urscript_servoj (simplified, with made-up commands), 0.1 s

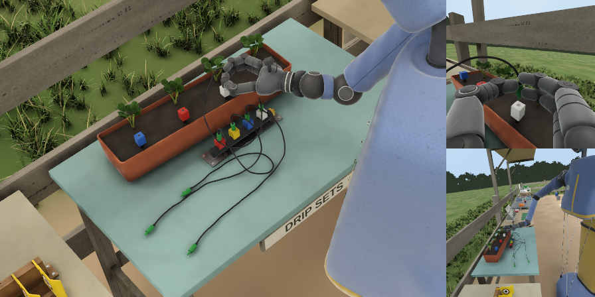R joints 38 63 -91 98 51 -6 152, 806 -411 191, 96 27 -1, 27 -96 2, 1, tips 0 -15 159, 15 5 161, -15 12 161. Torso joints 915. Base. Camera -219 844 1622, 44 -52 -73, -82 -56 -10
servoj([0.6569, 1.1072, -1.5948, 1.7082, 0.8937, -0.1126, 2.6484])
rq_move(253)
set_thumb([0.000, -0.015, 0.159])
set_index([0.015, 0.005, 0.161])
set_middle([-0.015, 0.012, 0.161])
set_torso([0.915])
set_base([0.000, 0.000, 0.0000])

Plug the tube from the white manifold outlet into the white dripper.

servoj([0.6528, 1.1004, -1.5941, 1.6991, 0.8960, -0.1097, 2.6452])
rq_move(255)
set_thumb([0.000, -0.008, 0.155])
set_index([0.015, -0.002, 0.157])
set_middle([-0.015, 0.006, 0.158])
